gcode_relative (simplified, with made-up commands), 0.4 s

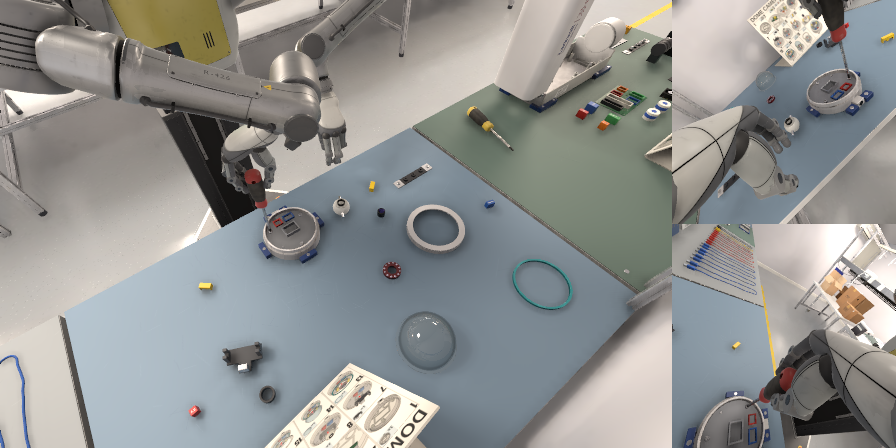R 520 -39 200, 0 -1 -100, -53 -85 1, 26, tips 15 28 134, 25 70 135, 7 71 135, -11 65 132. L 432 193 94, 0 0 -100, -98 20 0, 42, tips 14 -22 134, 26 -80 135, 7 -80 135, -11 -44 71. Base. Camera 1014 -154 705, -50 31 -81, 57 82 -4

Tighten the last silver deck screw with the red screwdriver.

T1 G91 G1 X-2.1 Y-1.5 Z-0.1 A0.2 B-0.3 C-47.3 S11.0
T2 G91 G1 X0.2 Y-0.4 Z0.0 A0.0 B0.0 C0.0 S41.8
